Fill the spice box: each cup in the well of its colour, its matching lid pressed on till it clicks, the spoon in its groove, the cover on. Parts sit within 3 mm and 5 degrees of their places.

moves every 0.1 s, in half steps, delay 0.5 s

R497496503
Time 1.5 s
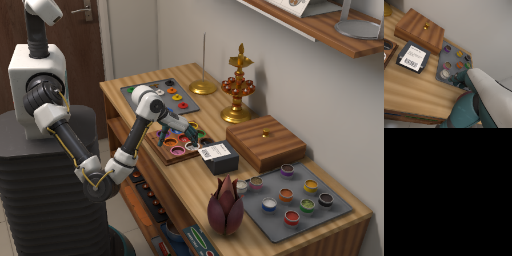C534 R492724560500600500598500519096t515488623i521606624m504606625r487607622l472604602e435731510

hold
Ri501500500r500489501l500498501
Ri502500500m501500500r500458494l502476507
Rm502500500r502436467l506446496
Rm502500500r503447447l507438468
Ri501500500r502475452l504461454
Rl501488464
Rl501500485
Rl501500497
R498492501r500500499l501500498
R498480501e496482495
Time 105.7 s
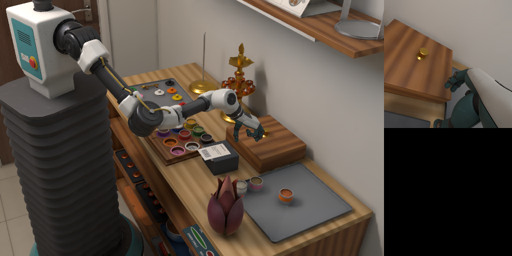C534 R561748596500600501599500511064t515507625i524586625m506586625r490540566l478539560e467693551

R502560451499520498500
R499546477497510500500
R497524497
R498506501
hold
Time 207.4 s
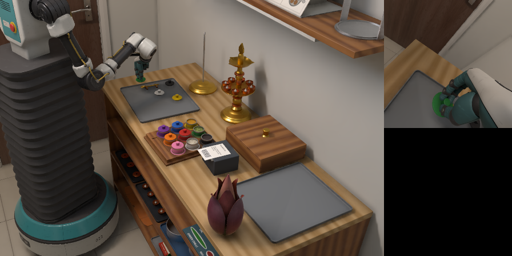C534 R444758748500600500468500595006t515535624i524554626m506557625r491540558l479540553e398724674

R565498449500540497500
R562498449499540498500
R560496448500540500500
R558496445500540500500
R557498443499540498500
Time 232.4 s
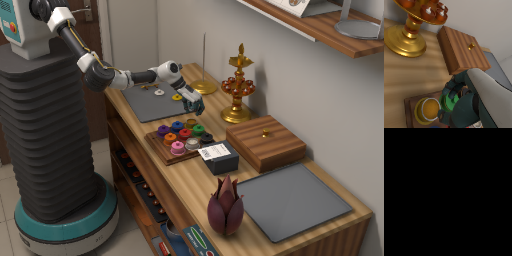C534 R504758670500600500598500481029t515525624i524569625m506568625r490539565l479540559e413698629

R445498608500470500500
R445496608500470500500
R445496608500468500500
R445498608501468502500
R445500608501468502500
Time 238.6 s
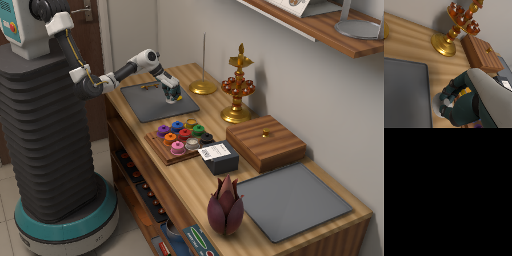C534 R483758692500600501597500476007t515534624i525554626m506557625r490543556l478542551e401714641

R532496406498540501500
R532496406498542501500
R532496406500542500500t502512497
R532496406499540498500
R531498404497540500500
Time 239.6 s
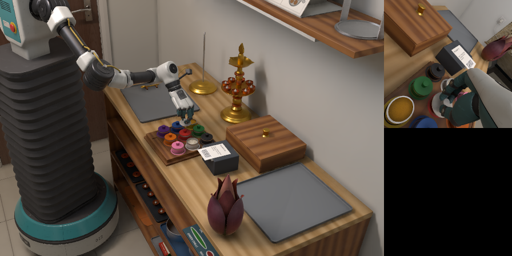C534 R501758644500600500558500419007t515534624i525554626m506557625r490543556l478542551e417691625

Rt502511496i498493497m500495497
Rt502511497
R497496503m500495498
hold
R497504503
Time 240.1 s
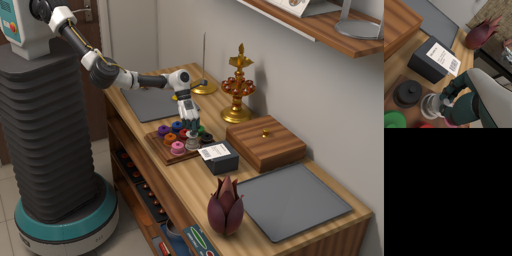C534 R507760628500600501537501407007t515535624i524555626m506557625r490543556l478542551e420693630

R498518504
R498530504
R498530504
R497528503
R497528503
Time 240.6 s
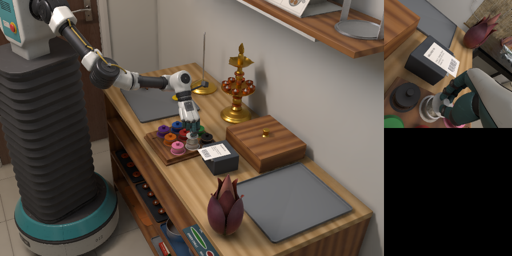C534 R507760627500600500536500407007t515534624i524555626m506557625r490543556l478542551e420693631

R497530503
R496538501t502514496m500495498
R496542501t502515495i498492497m500494498
Rt502516494i498491497m500493497
hold
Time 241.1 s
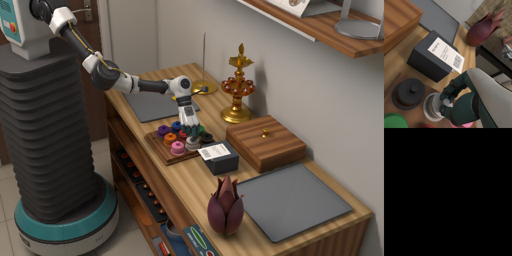C534 R507767628501600500536500407007t515534624i524554625m506557624r490543556l478542551e419699637

R493542501
R493534501
R491520502
R491506502
R493494504
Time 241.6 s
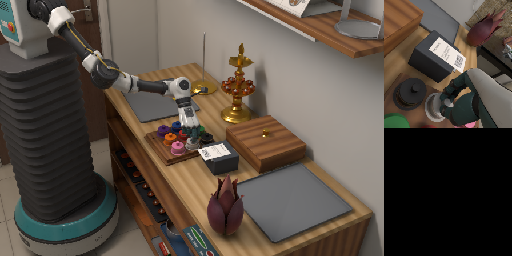C534 R507767628502600500536499407006t514534624i524554625m506557624r490543556l478542551e420700640

R493486504
R493480504
R494480502t502514496i498493497m500494498
Rt501511497i498494497m500495498
R497492503
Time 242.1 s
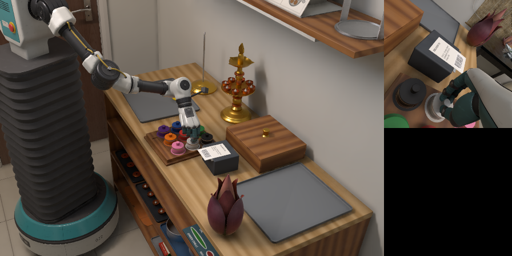C534 R507767628501600500536500407006t514534624i524553625m506557624r490543556l478542551e419699637

hold
hold
hold
hold
R497504503
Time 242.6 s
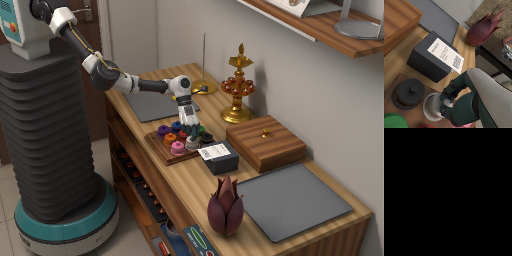C534 R507765628501600500536500407007t514534624i524554625m506557625r490543556l478542551e419698634

R495510504
R495510504
hold
Rt502512496
Rt502514496i498492498m500493497
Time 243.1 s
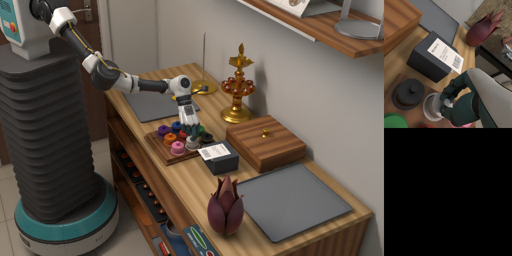C534 R507765628500600500536500407007t514534624i524554625m506557625r490543556l478542551e419698635

Rt502516495i498491497
Rt501508498i499496499m500496499
R497500500t500499500i500500499m499500500
Rt500497500i500503500m500502500
Rt500496500i500505500m500504500
R497486503t500490500i501514500m500510500r500499502l500499501
R497468503t500489500i501515500m500511500r500496504l501497503
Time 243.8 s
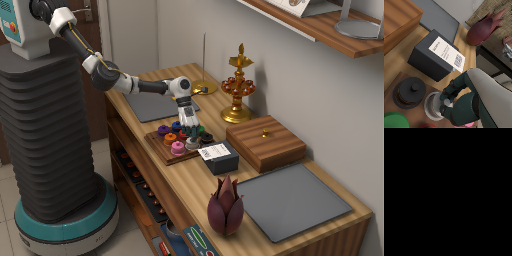C534 R507767628501600500536500407006t515534624i524554626m506557625r490543556l478542551e419699636

R494452521500498500500t500493500i499512500r500499505l500499504
R487452556500492500500t501500500i499503500m500502500r500499503l500499503
R484462588501488502500r500500506l500499506
R481476606498486501500
R480486615498486501500t500501500i500499500r500499505
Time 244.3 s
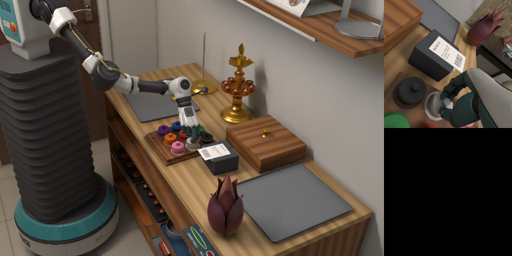C534 R507766628500600500536500407021t515527624i525563625m506564625r490543557l478541551e419698634

R479496616500486500500r500500502
R480496615501484502500
R480498615501484502500
R482498616500484500500
R480498615500486500500
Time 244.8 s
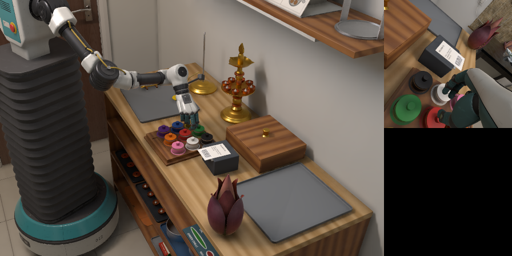C534 R503758645500600500543500410029t515525624i524569625m506569625r490540565l478539559e417701637

R479498616500486500500
R479498613500484500500
R479498613500484500500
R479498613502484499500
R480498615502486499500
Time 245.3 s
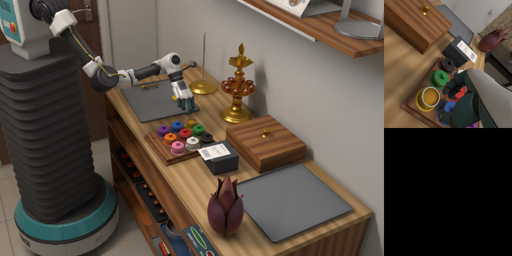C534 R499758674500600500555500416028t515525624i524568625m506569625r490540566l478539559e413714657

R479498613500486500500
R479500613500486500500
R479506613500484500500
R481518606502486499500
R482530598502488499500
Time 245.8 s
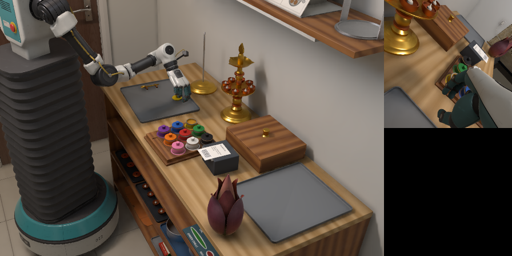C534 R493758702500600500565500424028t515525624i524568625m506569625r490540566l478539559e408719681

R485538571502490499500
R488538545
R494528518
hold
R497500500500500500500
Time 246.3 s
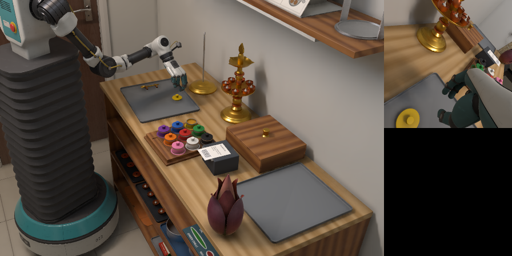C534 R489760729500600500574500432028t515525624i524568625m506569625r490540566l478539559e403717702

hold
hold
R497508500
R496520501
R496534501
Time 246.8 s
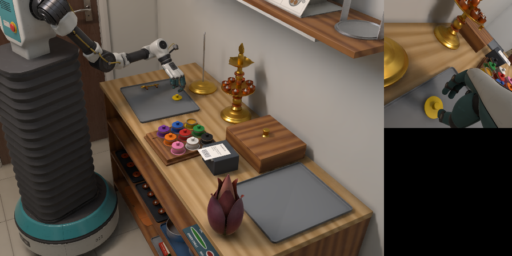C534 R487768737500600500576500435028t515525624i524568625m506569625r490540566l478539559e402716706

R496536501
R497534500
R497522500
R497510500
hold
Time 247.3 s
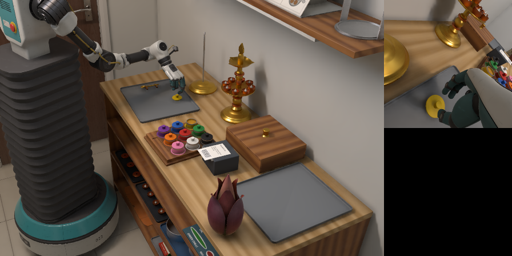C534 R487772738500600500576500435028t515525624i524568625m506569625r490540566l478539559e402715707

hold
hold
Rt500504500i500495500m500495500
hold
Rt500504500i500495500
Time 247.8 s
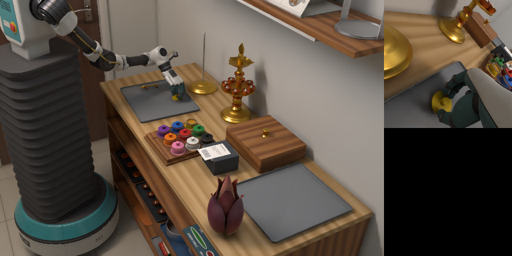C534 R487778738500600500576500435028t515525624i524568625m506569625r490540566l478539559e403715707

Rt500504500i500495500m500495500
Ri500495500m500495500
Rt500503500i500495500
Rt500504500i500495500m500495500
Ri500495500m500495500
Rt500499500
Rt500501500i499498500m501500500
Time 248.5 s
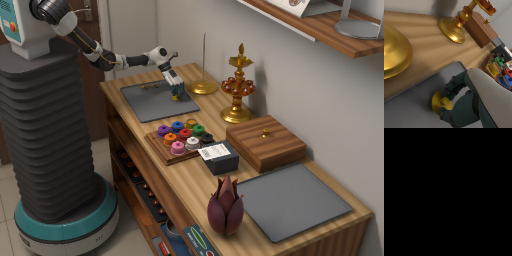C534 R487778738500600500576500435017t515530624i524562625m506562625r490540566l478539559e403715707

Rt500508498i499496499m500498499r500500499
Rt501516495i498494497m500496497r500500497l501501498
Rt502519493i498491496m499493496l501501497
Rt502517494r500500497
R497486500i498490497m500492497r500500497l501500498
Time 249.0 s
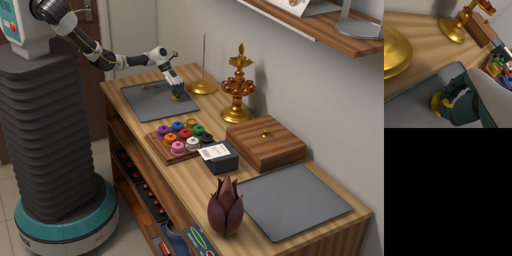C534 R487777737500600500576500435010t515531625i524556626m506556626r490540566l478539559e403715707

R497468500r500500497l501500498
R501442492i498490496r500500497l500500498
R505420475
R511414451m499492496r500501497l500500498
R517426425
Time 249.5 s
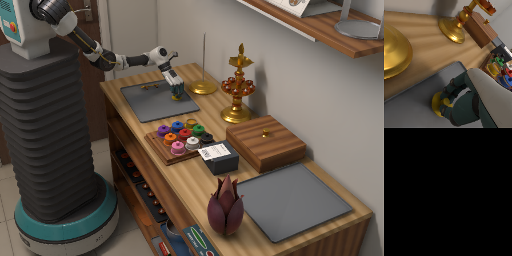C534 R487778737500600500576500435007t515535624i524557626m506556625r490540562l479540557e402715707

R521450405500498500500t503516495l500501498
R523474395
R525488391r499501499l500501498
R525494388
R526496390
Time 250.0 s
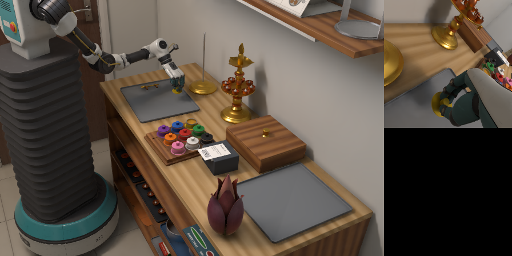C534 R488762731500600500576500435006t515535624i524556625m506556625r490541559l479540554e403718699

R525496388500498500500r500501499l500501499
R526496390
R526496390
R525498391
R523500395499498498500
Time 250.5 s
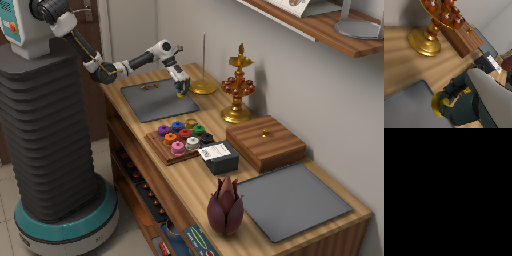C534 R495758705500600500577500436006t515534624i524556625m506555625r490542557l478541551e409719675

R519504415
R514506440
R508506467
R502502487
hold
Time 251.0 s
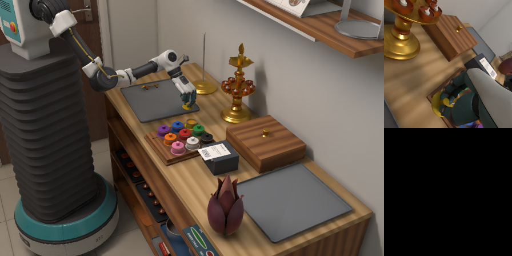C534 R503758678500600500577500437006t515534624i524556625m506555625r490543556l478542550e413711649

hold
R497512500
R496528498
R494536500
R496530501
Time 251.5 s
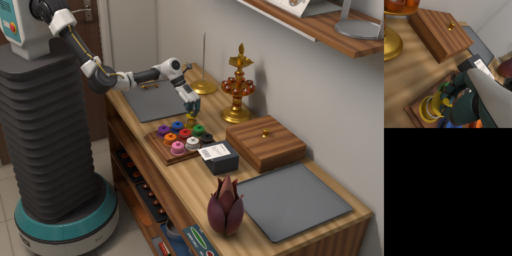C534 R506760667500600500578500437006t515534624i524556625m506555625r490543556l478542550e414707642

R498528501500500500500
R498530501
R497534500
R497542500
R496544498
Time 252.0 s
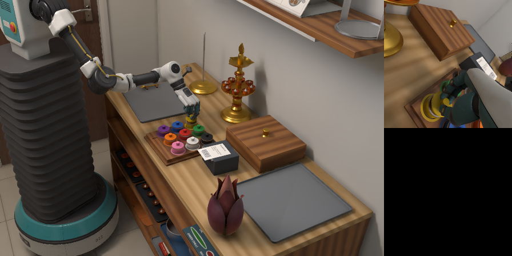C534 R505765666500600500578500437006t515534624i524556625m506555625r490543556l478542550e413710645

R496544498
hold
R496542498
R496528498
R496514498
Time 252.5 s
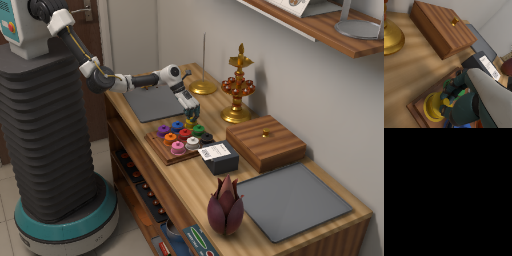C534 R506767667502600500578499438006t515534624i524556625m506555625r490543556l478542550e413710648

R494502500
R494492500
R494486500
R496480501t502517494r500501500
hold
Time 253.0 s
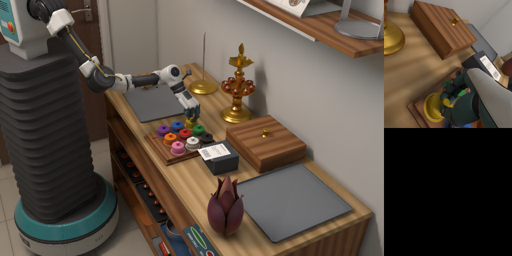C534 R506767666501600501578500437006t515534624i524555625m506555624r490543556l478542550e413710647

hold
hold
hold
hold
hold
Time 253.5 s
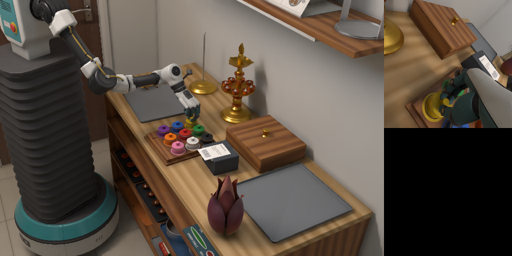C534 R506766666500600500578500437006t515534624i524556625m506555625r490543556l478542550e413709645

R498504501
R498512501
hold
R498502501
R497498500
hold
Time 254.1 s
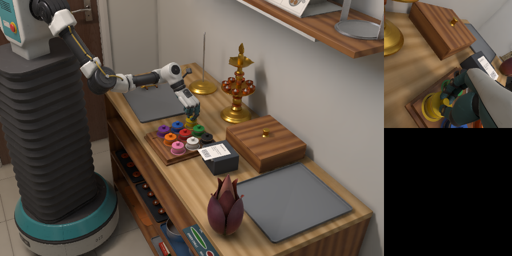C534 R505765666500600500578500437006t515534624i524556625m506555625r490543556l478542550e413709645

hold
Rt500508498i499495499m500496499
R497500500t500501500i500500501m500499500
Rt500498500i500502500m500502500
R497496500t500496500i500505500m500504500
R497486500t500491499i501513499m500512499r500499502l500499501
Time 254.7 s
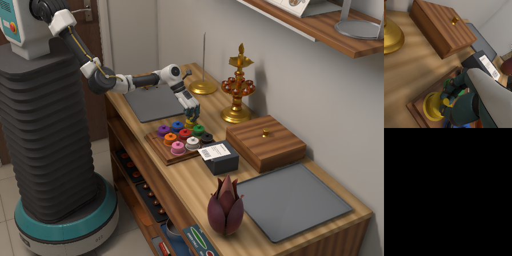C534 R505767666500600500578500437007t515533624i525556626m506555625r490543556l478542550e413710646

R498470501t500490500i500513499m500514500r500498505l501498505
R498454504t500495500i499508499m500509500r500499504l500499504
R497446503i499502500r500497504l501498504
R496452501t500502500m500499500r500498504l500499504
R498464501l501499504
Rl500500504
Rr500500502l501500502
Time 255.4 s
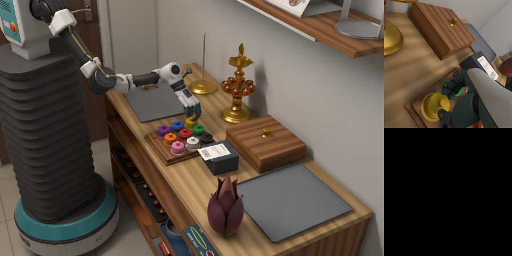C534 R505763666500600500578500437031t515524624i525569625m506569625r490542560l478540554e413708643

R498496501l500500501
hold
Rr500501501
hold
hold
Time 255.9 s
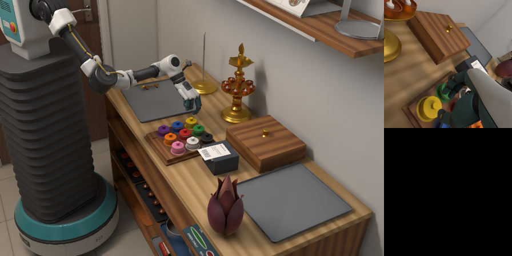C534 R505756666500600500578500437028t515526624i524569625m506568625r490540565l479539559e415705640

Rt499496501i499505502m500496498
Rt499485502i497517503m499484487
Rt500472501i495529501m499477469
Rt501468498i494530497m500481458
Rt501476497i494520496m501491465
Ri496509497m501497483
Rt500495499m501499494
Rm500500496
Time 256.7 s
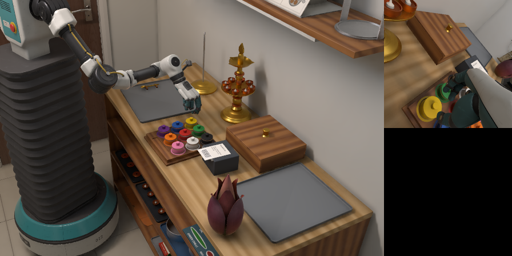C534 R505756666500600500578500437042t514512626i521585628m505552611r490540566l478539560e415705640

hold
R497496503500498500500t500505501i500495501
R494498511500492500500t500511501i500489501
R487498522500484500500t500513501i500488501
R479500537500474500500t500513500i500487500
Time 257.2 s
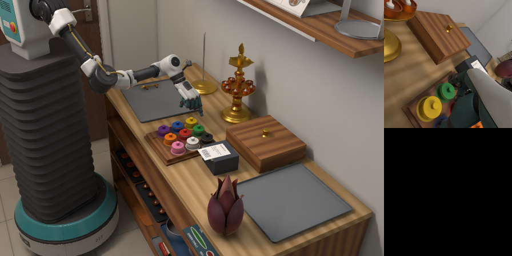C534 R505756666500600500578500437071t515488623i516605624m506543576r490540566l478539560e415705640

R475500548500466500500t500512500i500487500
R473500555500460500500t500513500i500487500
R473500558500458500500t500514500i500487500
R473500558500458500500t500512500i500488500
R472500556500460500500t500510500i500488500
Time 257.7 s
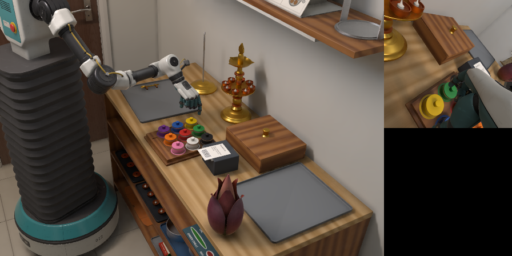C534 R503756670500600500584500445051t515501624i516592625m506543574r490540566l478539560e414705639

R472500556500458500500t500508500i500489500
R473500558500458500500t500509500i500496500
R473500558500458500500t500503500i499496500
R473498558500458500500t500504500
R473498558501458502500t500502499i500496499
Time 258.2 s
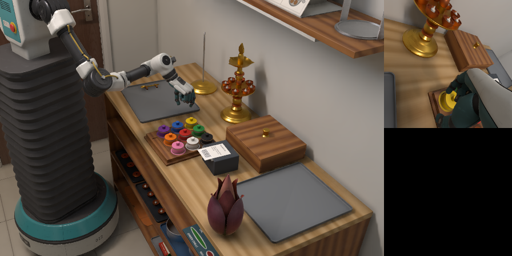C534 R497757683500600499597500477023t515520624i516572625m506543574r490540566l478539560e409708638

R473498558501458502500t500508498i501491498m500500498r500500498l501500498
R473498558502458499500t500503499i500497499m500501500r499500500l501500500
R472498556502458499500t500507498i501493498m500500499r500500499l500500499
R472498556500460500500t499497501i499505501m500500502r500500501l500500501
R473498558500458500500m500500501
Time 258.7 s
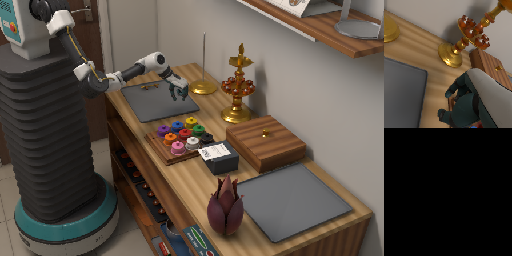C534 R490757697500600499599500513012t515527624i515565625m506543574r490540566l478539560e405712640

R473498558500458500500t500496502
R473498558501458502500
R473496558501460502500
R473496558500458500500
R472498556500458500500
